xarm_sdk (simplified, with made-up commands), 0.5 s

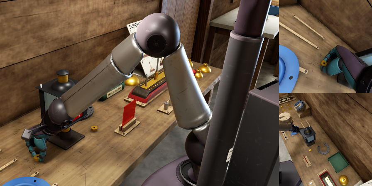R 461 329 18, 0 0 -100, 96 27 0, 10, tips 15 29 124, 15 63 125, 7 45 62, -10 43 56, -22 41 51. Camera -295 596 665, 65 -60 -46, -64 -76 8
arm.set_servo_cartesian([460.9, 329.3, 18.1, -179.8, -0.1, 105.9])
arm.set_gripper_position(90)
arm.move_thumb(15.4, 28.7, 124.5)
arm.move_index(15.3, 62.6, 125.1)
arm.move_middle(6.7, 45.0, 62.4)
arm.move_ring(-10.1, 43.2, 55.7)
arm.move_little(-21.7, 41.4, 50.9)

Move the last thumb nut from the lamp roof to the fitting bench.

arm.set_servo_cartesian([460.5, 328.7, 18.2, -179.9, -0.2, 105.5])
arm.set_gripper_position(179)
arm.move_thumb(14.9, 21.1, 124.7)
arm.move_index(15.1, 71.2, 125.4)
arm.move_middle(6.7, 45.0, 64.4)
arm.move_ring(-10.0, 42.2, 57.7)
arm.move_little(-21.7, 40.4, 51.9)
